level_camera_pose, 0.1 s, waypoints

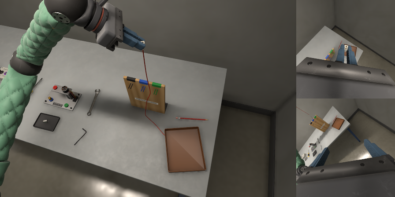R -68 601 -400, 31 60 74, 71 37 -60, 110. L -53 414 424, 71 70 6, 9 0 -100, 9. Camera 1038, -6 86 51, 100 7 0
R483650150531560574571537440110 L487604356571570506509500400009

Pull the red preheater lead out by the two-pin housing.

L487591356571570493490500401000
